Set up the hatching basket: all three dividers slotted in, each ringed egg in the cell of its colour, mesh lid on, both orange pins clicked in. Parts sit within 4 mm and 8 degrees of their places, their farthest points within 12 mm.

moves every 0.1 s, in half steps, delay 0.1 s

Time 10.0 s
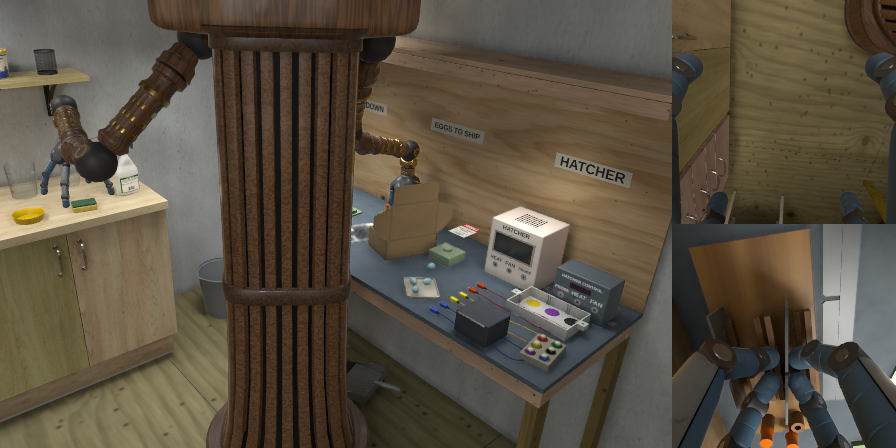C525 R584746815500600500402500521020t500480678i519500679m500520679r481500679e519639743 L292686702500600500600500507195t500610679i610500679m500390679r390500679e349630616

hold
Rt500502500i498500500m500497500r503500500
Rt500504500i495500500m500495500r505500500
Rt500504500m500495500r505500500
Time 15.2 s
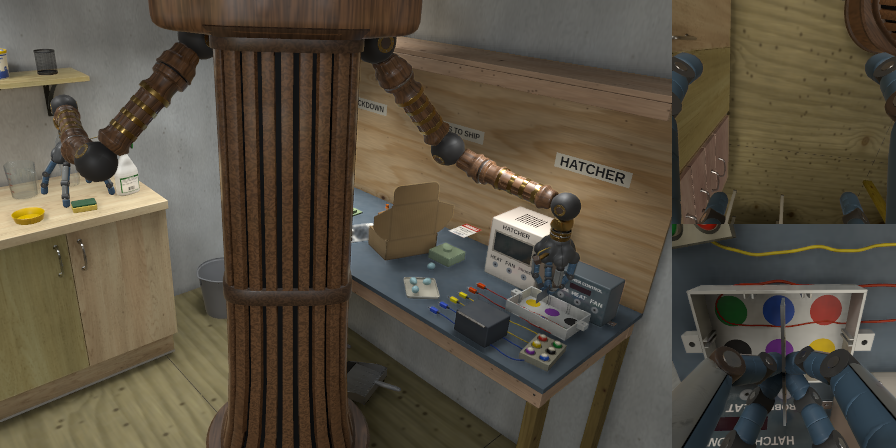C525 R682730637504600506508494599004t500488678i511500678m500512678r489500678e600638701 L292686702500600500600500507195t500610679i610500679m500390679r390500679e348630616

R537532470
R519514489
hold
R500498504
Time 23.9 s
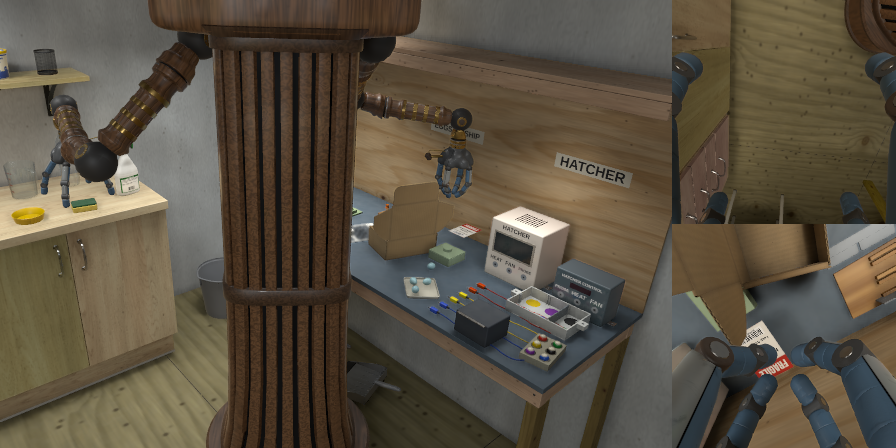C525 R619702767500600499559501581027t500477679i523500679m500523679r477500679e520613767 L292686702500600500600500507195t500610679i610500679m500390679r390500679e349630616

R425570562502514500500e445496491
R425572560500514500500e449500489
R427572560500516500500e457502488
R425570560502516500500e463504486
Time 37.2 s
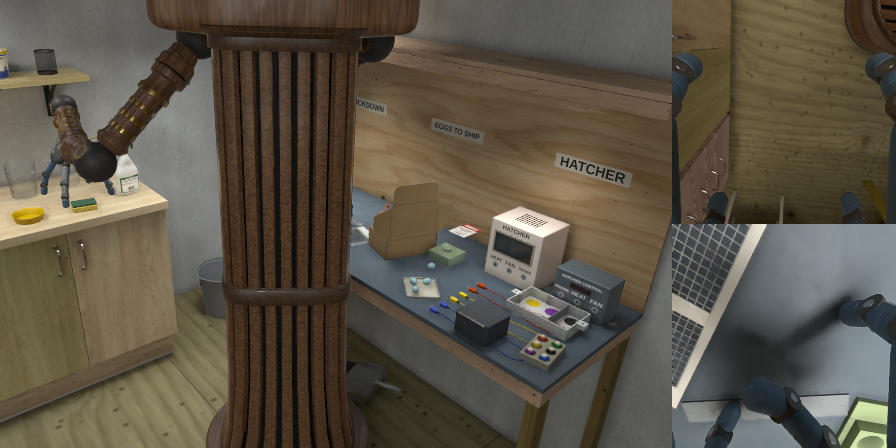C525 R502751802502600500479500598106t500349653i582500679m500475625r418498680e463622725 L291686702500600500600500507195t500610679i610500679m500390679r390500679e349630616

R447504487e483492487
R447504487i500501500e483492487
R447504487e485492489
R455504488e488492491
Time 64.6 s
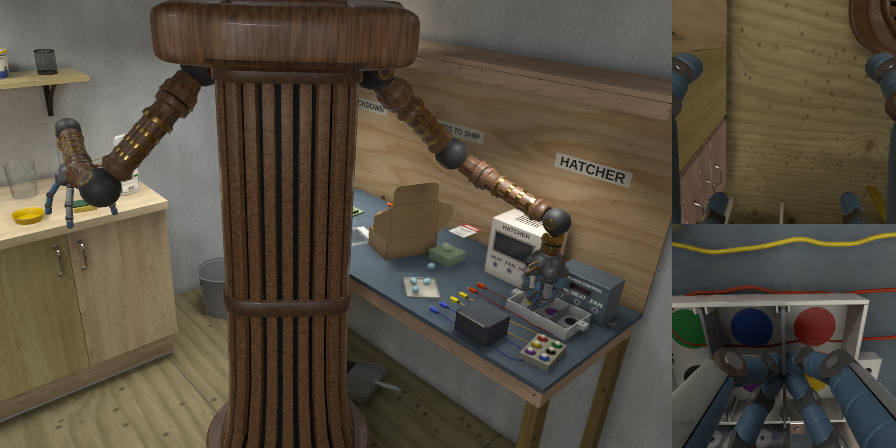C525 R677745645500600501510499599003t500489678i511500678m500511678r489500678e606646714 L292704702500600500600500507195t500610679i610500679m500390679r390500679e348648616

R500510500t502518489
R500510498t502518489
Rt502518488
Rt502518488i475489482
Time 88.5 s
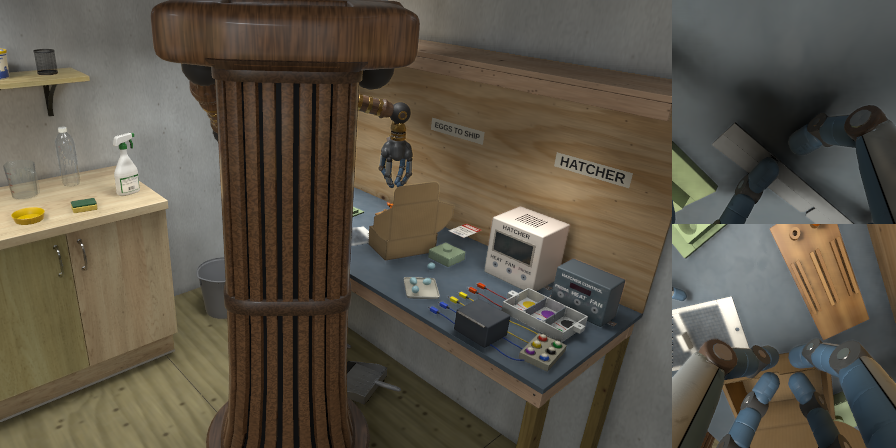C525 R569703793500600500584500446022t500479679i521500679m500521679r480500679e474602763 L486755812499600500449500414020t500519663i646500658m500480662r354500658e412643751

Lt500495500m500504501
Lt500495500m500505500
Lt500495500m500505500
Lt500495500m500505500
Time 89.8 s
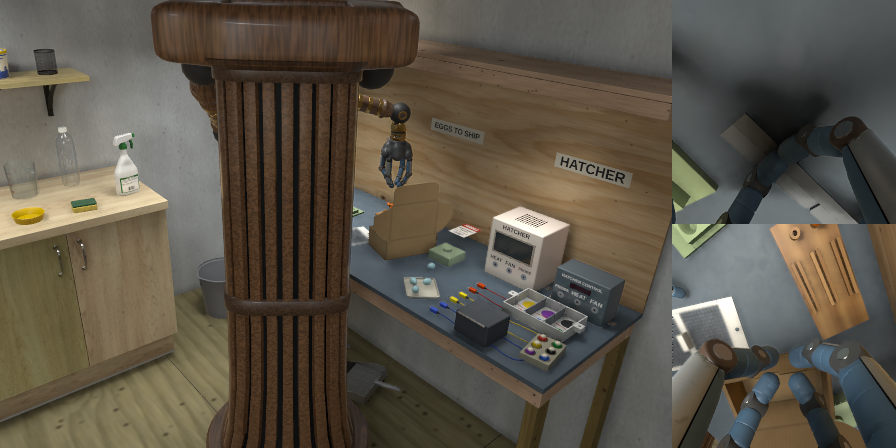C525 R569703793500600500584500446022t500479679i521500679m500521679r480500679e474602763 L486755812499600500449500414000t500507663i639500663m500491662r361500663e412643751

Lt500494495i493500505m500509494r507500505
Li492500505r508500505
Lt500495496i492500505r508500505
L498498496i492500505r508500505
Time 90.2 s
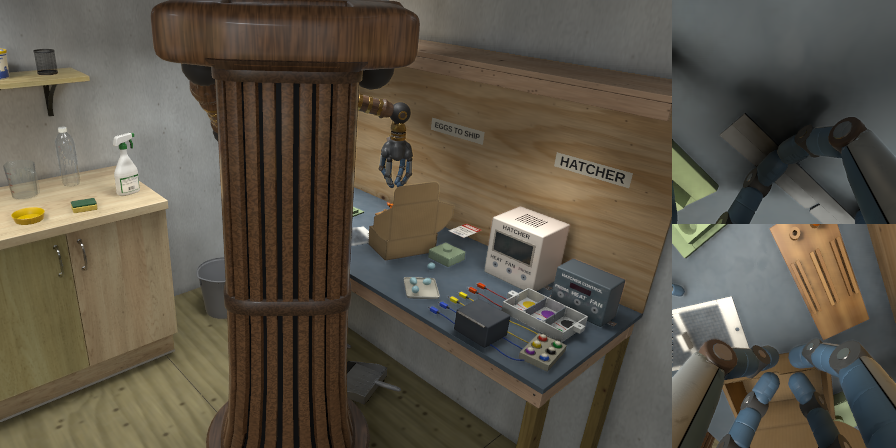C525 R569703793500600500584500446022t500479679i521500679m500521679r480500679e474602763 L486755812500600500449500414000t500506663i634500667m500491662r367500668e412643751

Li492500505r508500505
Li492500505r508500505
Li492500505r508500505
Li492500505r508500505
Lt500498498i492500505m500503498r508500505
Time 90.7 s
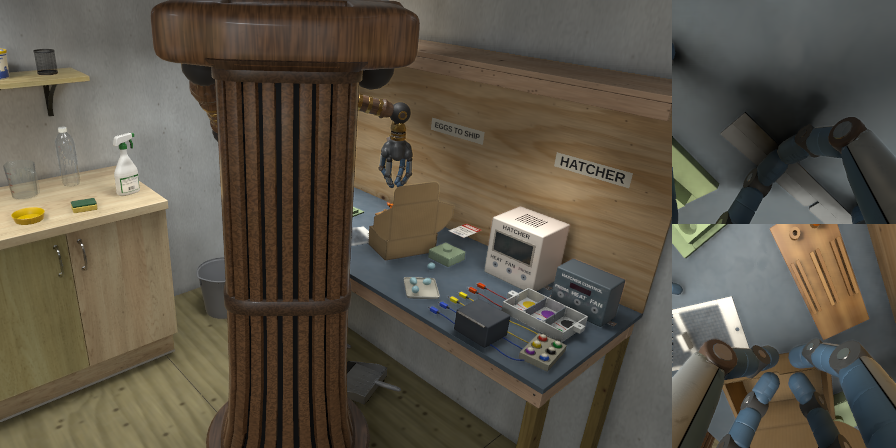C525 R569703793500600500584500446022t500479679i521500679m500521679r480500679e474602764 L486754812500600500449500414000t500506663i630500670m500492662r372500671e411643751

L500496498t500499498m500502498r505500503
L500492498i496500502r502500501
L498488498i500500499m500502498r499500499
L498484498i504500498r496500497
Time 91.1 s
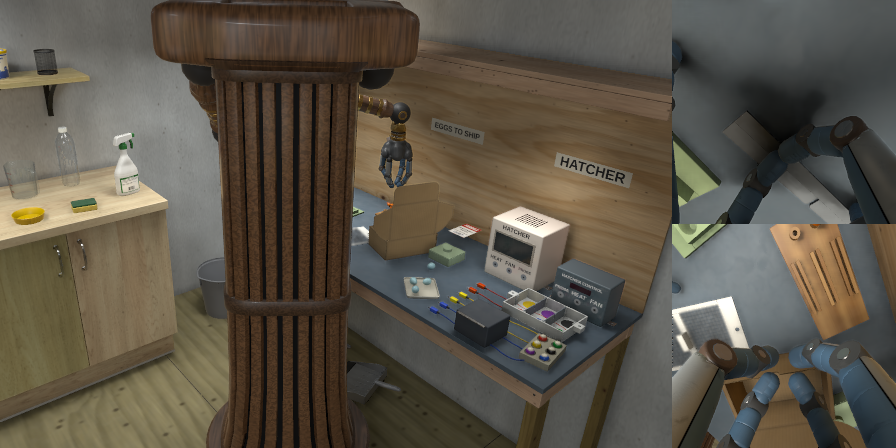C525 R569703793500600500584500446022t500479679i521500679m500521679r480500679e474602764 L486753812500600500449500414000t500507663i625500672m500491662r375500673e411643751

L498480496i505500497r496500497
L500476496t500499499r496500498
L498472498
L500468498i501500499r499500499
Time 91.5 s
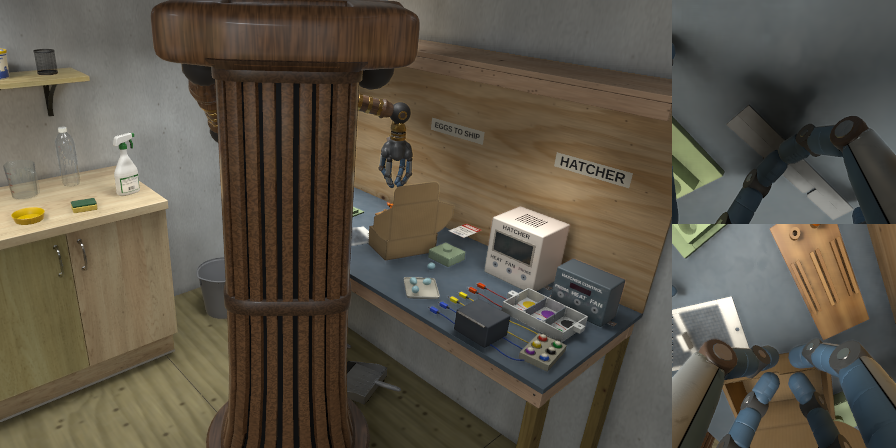C525 R569703793500600500584500446022t500479679i521500679m500521679r480500679e474602764 L486749812500600500449500414000t500507663i630500669m500491662r369500669e409642751

L500474498
L500486496
Li501500500
Lr499500500
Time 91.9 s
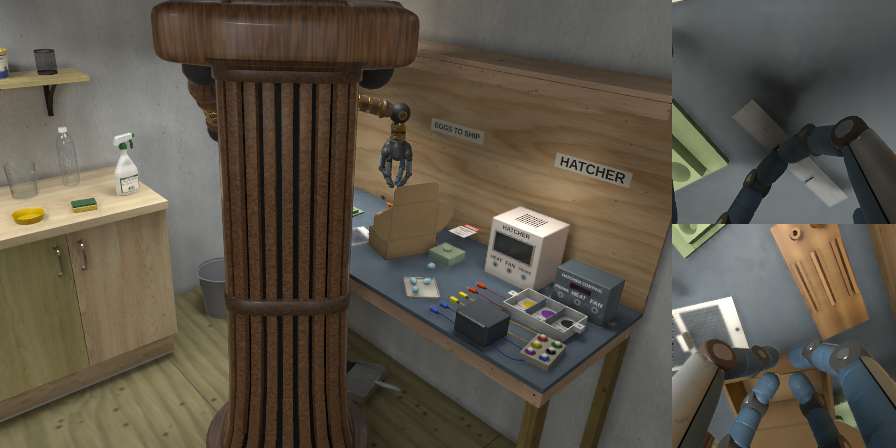C525 R569703793500600500584500446022t500479679i521500679m500521679r480500679e474602763 L486744812499600500449500414000t500507663i632500668m500491662r369500669e407641752

hold
L496500502t500501499i501500499m500499499r498500499
L492502508500502500500t500511501i506500495m500490501r494500495
L489502513t500518501i512500491m500479501r488500491
L487502513500502500500t500523500i512500491m500478501r487500490
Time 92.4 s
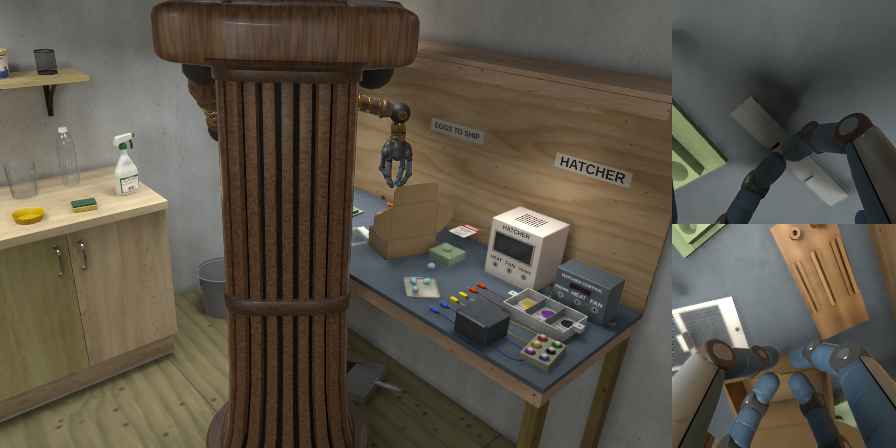C525 R569703793500600500584500446022t500479679i521500679m500521679r480500679e474602763 L485745813499600500448500414009t500514663i635500666m500486662r365500666e407641752

L487502515t500515500i508500493
L487504515500502500500m500493501r497500497
L489504513i502500498
L489502513502504500500
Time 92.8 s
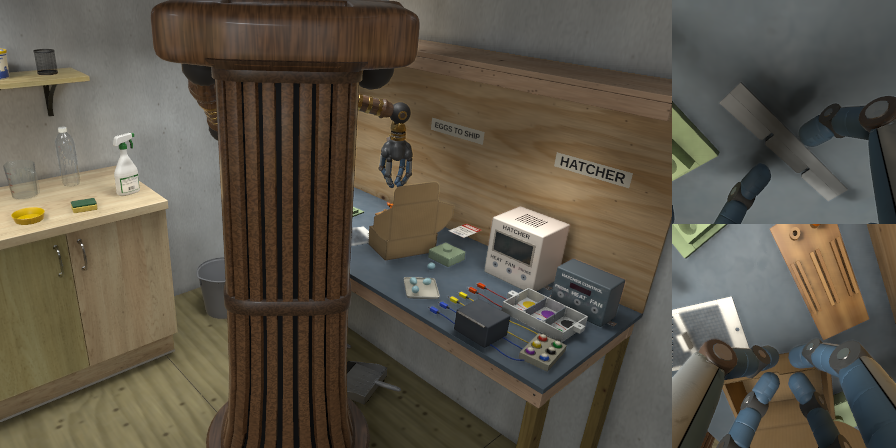C525 R569703793500600500584500446022t500479679i521500679m500521679r480500679e474602763 L482746817499600500447499415045t500532663i645500658m500467663r354500658e408640753

L489502515t500499500m500501500e506490508
L487502515500502500500e510488509
L487502513500502500500
L489504511
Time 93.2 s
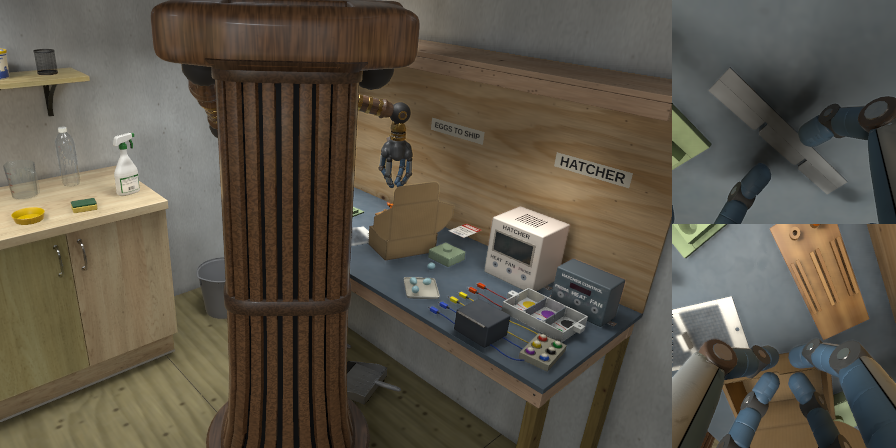C525 R569703793500600500584500446022t500479679i521500679m500521679r480500679e474602764 L479747821499600500446500416044t500532663i646500657m500468663r354500657e408639754

L491508510500502500500
L492512508
L494514504500502500500
L496516500502504500500
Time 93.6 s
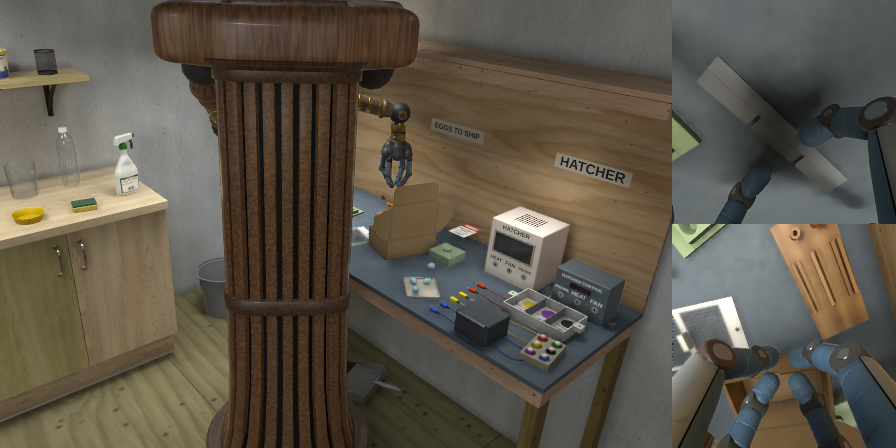C525 R569703793500600500584500446022t500479679i521500679m500521679r480500679e474602763 L478750823500600500444499417044t500532663i646500657m500468663r354500657e410638754

L498512498
L500506496
hold
hold
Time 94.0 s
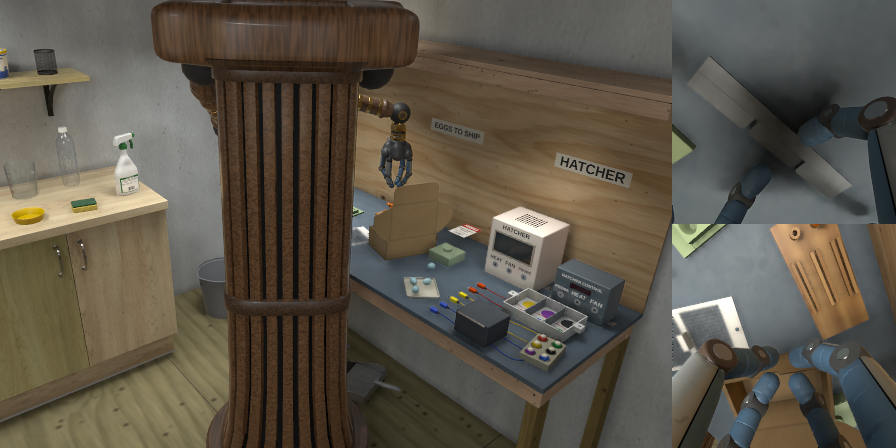C525 R569703793500600500584500446022t500479679i521500679m500521679r480500679e474602763 L478752823500600500443500418044t500532663i646500657m500468663r354500657e411639754

hold
L498504498
L498510498
L500514496
L500512498500500498500
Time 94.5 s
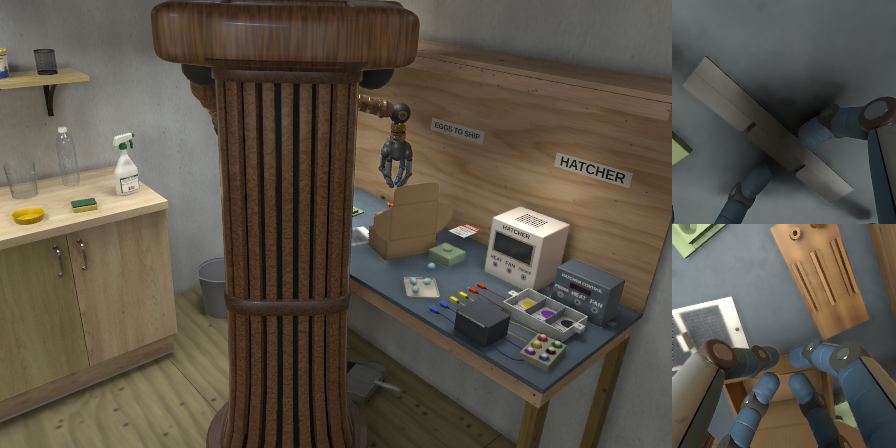C525 R569703793500600500584500446022t500479679i521500679m500521679r480500679e474602764 L477754823500600500443500418044t500532663i646500657m500468663r354500657e412640753

L500506498
hold
Lt500502500m500501499
Lt500498499i497500503m500504498r502500502
Lt500496498i493500506m500507497r507500506
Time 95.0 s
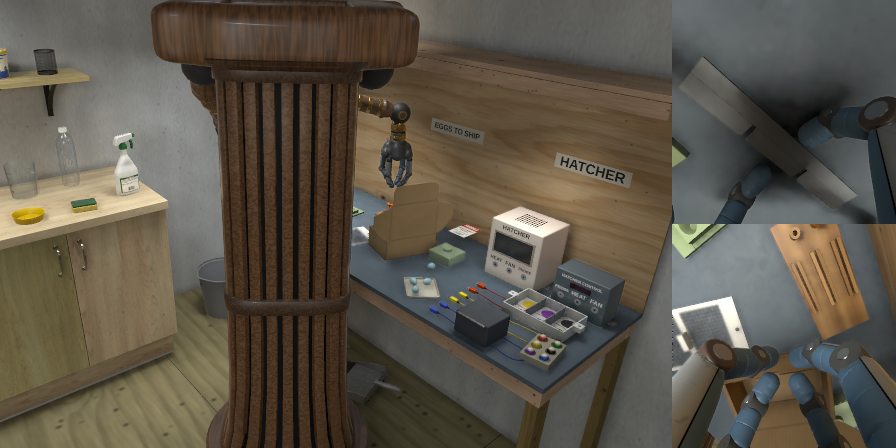C525 R569703793500600500584500446022t500479679i521500679m500521679r480500679e474602764 L478755824500600500443500418044t500532663i646500657m500469662r354500657e414640753

Lt500495498i492500506m500507497r508500506
Lt500502501i503500498m500496502r498500498
hold
Lr494500495
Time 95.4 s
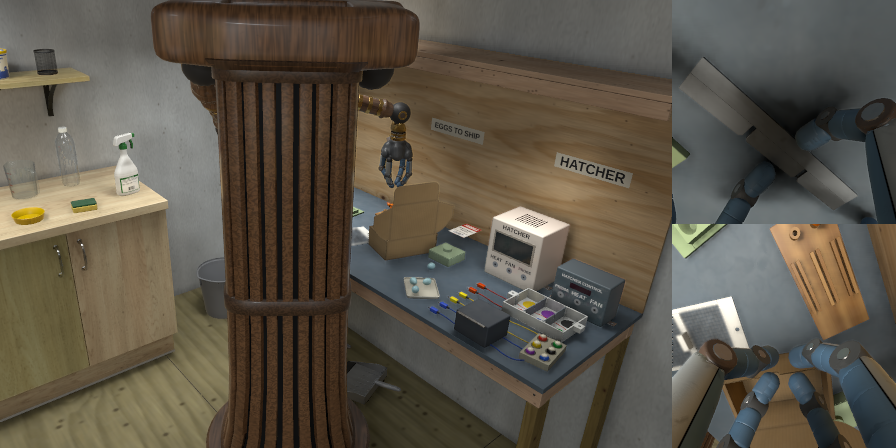C525 R569703793500600500584500446022t500479679i521500679m500521679r480500679e474602764 L478755823500600500443500418038t500530662i644500660m500472661r358500660e414640753

Lm500498501
hold
Lt500500501
Lt500495500m500505500
hold
Lt500495500m500505500
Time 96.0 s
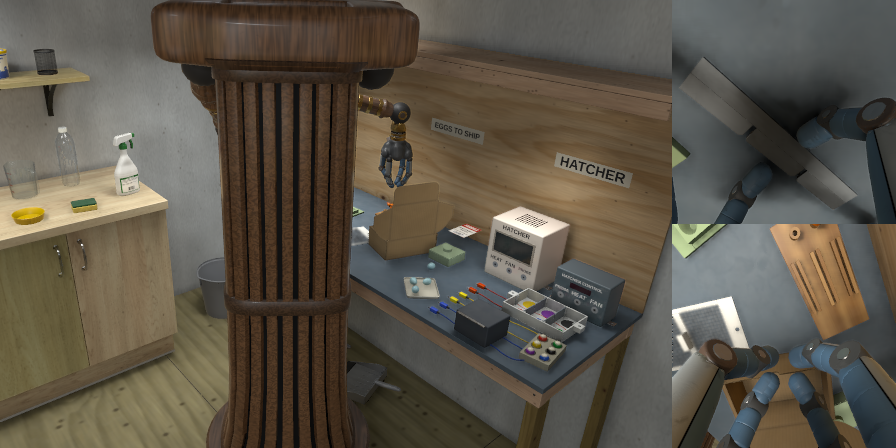C525 R569703793500600500584500446022t500479679i521500679m500521679r480500679e474602764 L478755823500600500443500418038t500529663i645500659m500471663r354500657e414640753

Lt500495500m500505500
Lm500505500
L498500496t500496500m500505500
Lt500501500m500501500
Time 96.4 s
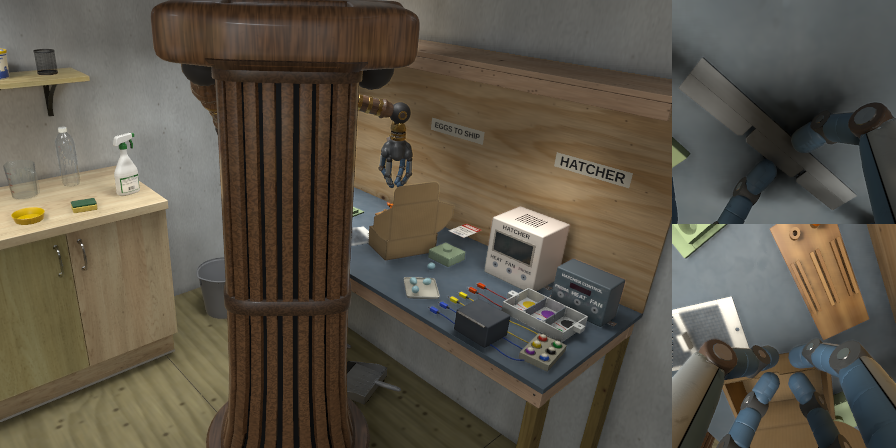C525 R569703793500600500584500446022t500479679i521500679m500521679r480500679e474602764 L478755824500600500443500418028t500523663i645500659m500476663r354500657e414640753

Lt500498498i500500499m500503497r502500502
L500500496t500497497i497500502m500505496r505500505
L500498498t500497498i496500503r507500506
Lt500497498i497500502r508500506
L498498498t500496498i498500502m500506497r507500506
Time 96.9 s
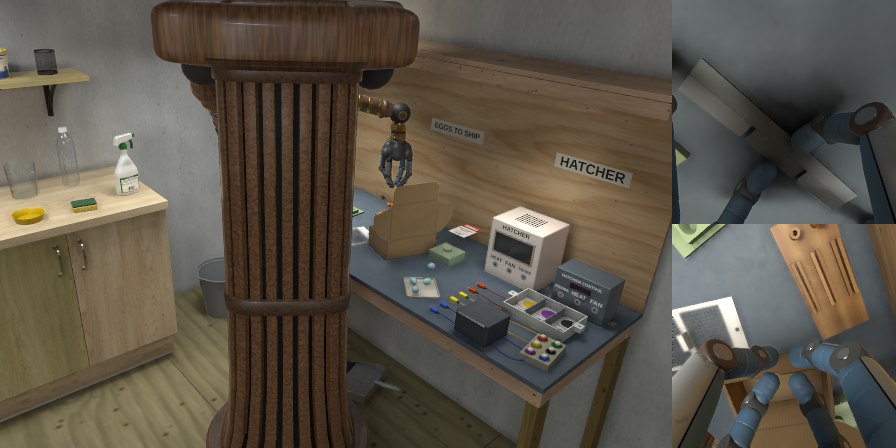C525 R569703793500600500584500446022t500479679i521500679m500521679r480500679e474602764 L478755823500600500443500418028t500523662i638500664m500476662r358500661e414640753

Li497500502m500507496r508500506
L498500496t500495497i496500503m500508496
Li495500504r507500505
hold
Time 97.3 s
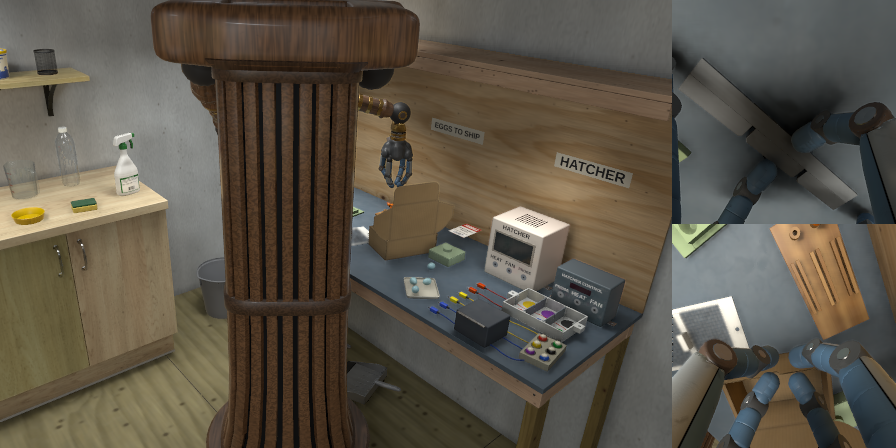C525 R569703793500600500584500446022t500479679i521500679m500521679r480500679e474602764 L478755824500600500443500418028t500523663i635500667m500476663r365500666e413640753

Li495500503m500508495r504500503
hold
hold
L500494496i492500505r505500503
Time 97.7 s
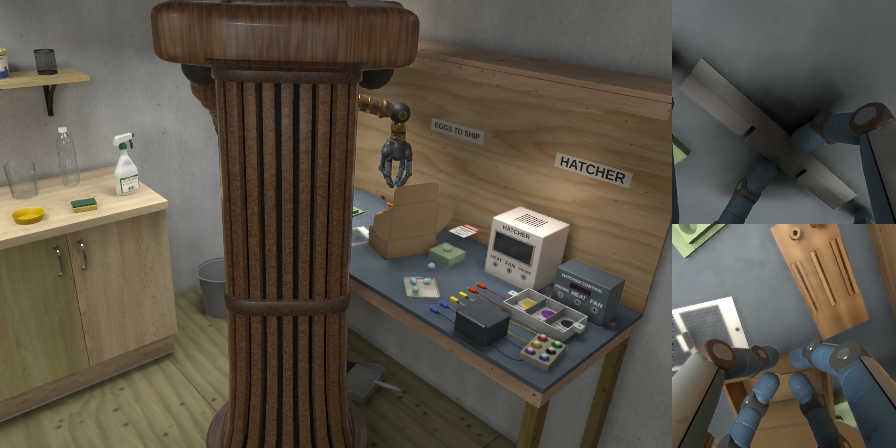C525 R569703793500600500584500446022t500479679i521500679m500521679r480500679e474602764 L478755824500600501443500418027t500523663i635500666m500477663r366500668e413640753

L500490496
L498486496i492500505
L498482496i492500505
L498478496i492500504
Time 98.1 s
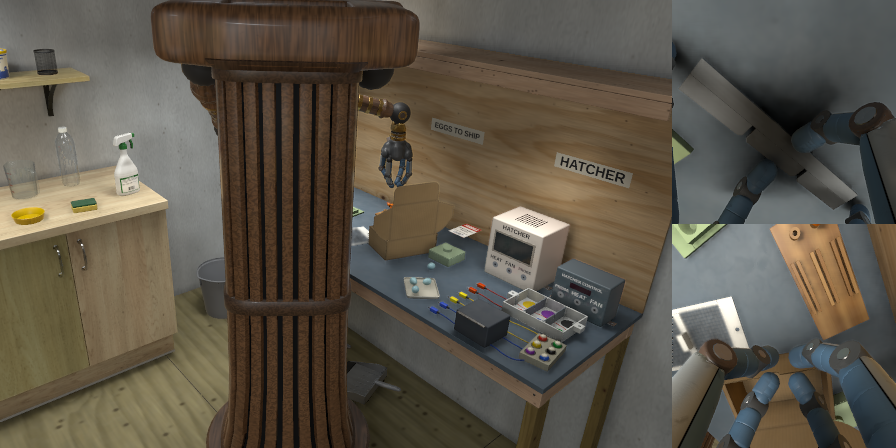C525 R569703793500600500584500446022t500479679i521500679m500521679r480500679e474602764 L478753823500600500443500418027t500523663i628500671m500477663r374500673e412640753

L500474498
L500470498i496500502
L498468498i495500502
L498480496
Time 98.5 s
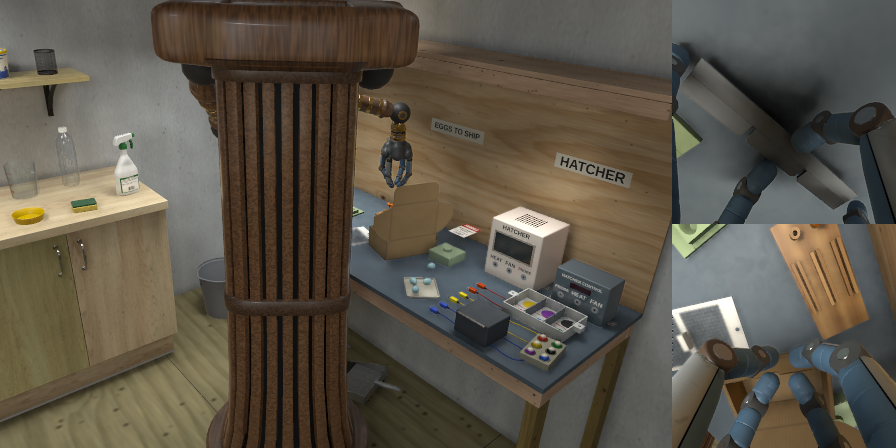C525 R569703793500600500584500446022t500479679i521500679m500521679r480500679e474602764 L478748823500600500443501418027t500523663i620500675m500477663r377500675e409639754

L500492496
hold
hold
L500476498
